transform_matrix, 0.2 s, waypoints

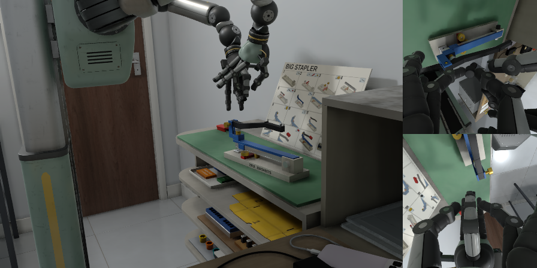R 492 65 1022, -12 35 -93, -99 -6 11, 29, tips 0 -24 145, 23 102 129, 0 23 147, -23 100 131. L 487 86 988, -5 -61 -79, 12 -79 60, 12, tips 0 16 145, 23 -77 145, 0 -14 146, -23 -80 144. Base. Camera 30 -1125 1203, 24 94 -25, 96 -26 -6
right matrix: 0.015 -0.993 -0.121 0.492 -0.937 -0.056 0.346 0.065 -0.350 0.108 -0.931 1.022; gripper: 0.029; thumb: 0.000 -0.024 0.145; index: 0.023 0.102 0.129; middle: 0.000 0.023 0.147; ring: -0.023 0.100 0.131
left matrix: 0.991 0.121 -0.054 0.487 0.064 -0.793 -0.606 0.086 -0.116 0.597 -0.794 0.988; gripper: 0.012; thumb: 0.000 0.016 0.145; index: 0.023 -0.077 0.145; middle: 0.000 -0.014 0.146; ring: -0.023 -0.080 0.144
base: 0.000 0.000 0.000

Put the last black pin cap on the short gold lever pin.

right matrix: 0.014 -0.992 -0.122 0.488 -0.938 -0.055 0.342 0.073 -0.346 0.109 -0.932 1.002; middle: 0.000 0.023 0.146; ring: -0.023 0.103 0.128
left gripper: 0.000; thumb: 0.000 0.006 0.141; index: 0.023 -0.078 0.145; middle: 0.000 0.001 0.140
